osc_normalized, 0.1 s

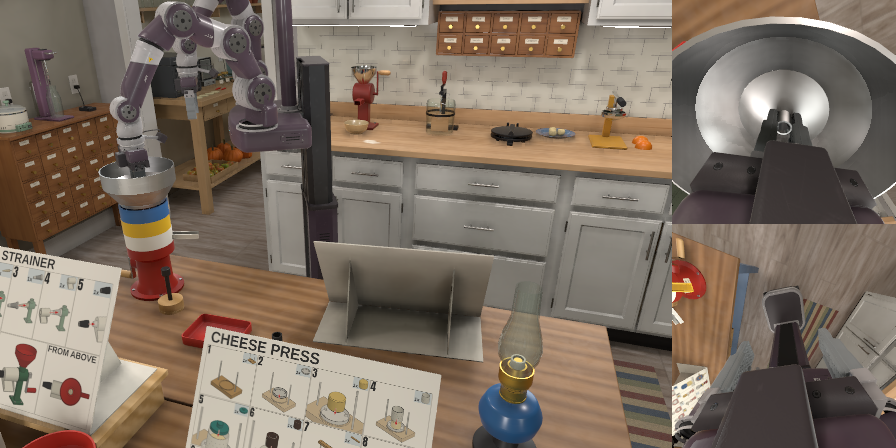R 281 -36 1223, 0 0 -100, 0 -100 0, 94. L 411 374 1095, -2 -1 -100, 43 -90 0, 21. Base. Camera 109 1822 1588, -16 -90 -40, -98 18 -1

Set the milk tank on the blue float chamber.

[0.000, 0.000, 0.000, 0.000, 0.000, 0.000, -1.00, 0.003, 0.001, -0.017, 0.000, 0.000, 0.000, 1.00, 0.000, 0.000, 0.000]
